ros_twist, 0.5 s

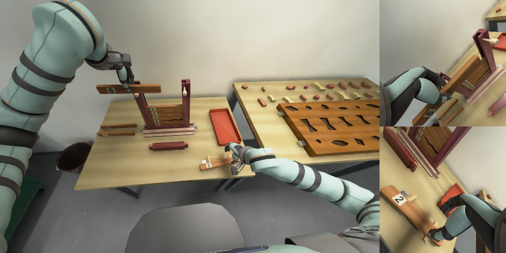R 365 -228 800, 0 0 -100, 99 11 0, 49, tips 13 8 104, 18 70 105, 4 70 106. L 523 149 1081, -8 0 -100, -99 7 8, 7, tips 13 -31 104, 19 -51 104, 3 -51 103. Base. Camera 146 -9 1345, 60 -8 -80, -11 -99 2

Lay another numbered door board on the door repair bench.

right_twist: {linear: {x: 0.000, y: 0.001, z: 0.000}, angular: {x: 0.00, y: 0.00, z: 0.00}}
right_gripper: {position: 0.048}
right_thumb: {thumb_x: 0.000, thumb_y: 0.000, thumb_z: 0.000}
right_index: {index_x: 0.000, index_y: 0.000, index_z: 0.000}
right_middle: {middle_x: 0.000, middle_y: 0.000, middle_z: 0.000}
left_twist: {linear: {x: -0.027, y: 0.156, z: -0.157}, angular: {x: -0.01, y: -0.02, z: 0.00}}
left_gripper: {position: 0.000}
left_thumb: {thumb_x: 0.000, thumb_y: 0.000, thumb_z: 0.000}
left_index: {index_x: 0.000, index_y: 0.000, index_z: 0.000}
left_middle: {middle_x: 0.000, middle_y: 0.000, middle_z: 0.000}
cmd_vel: {linear: {x: 0.000, y: 0.000}, angular: {z: 0.000}}
